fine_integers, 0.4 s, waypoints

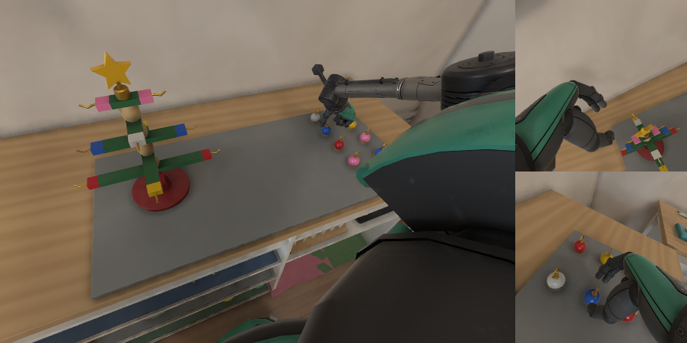R 433 -703 66, 28 -9 -96, -30 -95 0, 45, tips 15 17 124, 24 76 126, 6 76 126, -10 40 66, -21 39 59. L 588 -69 577, -5 -21 -98, -96 29 -1, 42, tips 15 -18 124, 24 -75 125, 6 -76 125, -10 -40 66, -21 -39 60. Base. Head -40 46. Camera 97 -52 576, 47 -45 -76, -64 -76 5
43298,-70284,6644,30292,-4613,4511,4470,1529,1655,12437,2400,7607,12572,613,7644,12551,-962,4035,6615,-2145,3925,5939,58763,-6920,57663,17696,-23824,2033,4213,1491,-1831,12435,2374,-7511,12537,644,-7576,12508,-963,-4010,6605,-2111,-3892,5971,0,0,0,-7000,7984

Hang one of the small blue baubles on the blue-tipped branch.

43426,-70234,3477,30261,-4734,4503,2908,1535,2373,12438,2400,6595,12571,611,6795,12550,-967,4038,6533,-2095,3968,5832,58799,-6916,57643,17776,-23948,2022,4195,1502,-1861,12435,2371,-7518,12534,641,-7583,12504,-994,-4041,6544,-2082,-3891,5967,-18,-1,-1,-6999,7979
